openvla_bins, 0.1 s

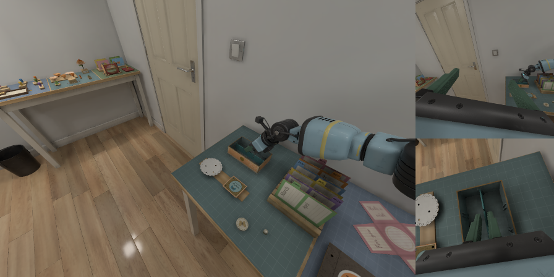R 193 47 698, -37 37 85, 73 -45 51, 15. L -423 -114 127, 52 -51 69, 77 62 -12, 110. Base. Head 2 41. Camera 549, 0 -75 -66

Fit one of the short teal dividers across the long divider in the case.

128 121 122 128 128 128 34 128 128 128 128 128 128 255 128 128 128 128 128
